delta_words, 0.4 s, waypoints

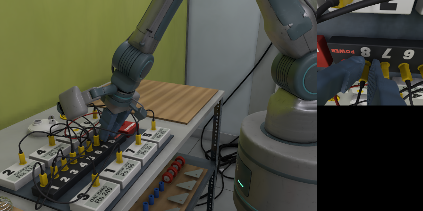R -152 373 734, -37 90 24, -62 -5 -79, 10. Base. Camera 1283, 0 36 93, 100 0 0

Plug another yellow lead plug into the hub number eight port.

R down 11 away 1 tipnear 4 tipright 5 close 10 B500500500
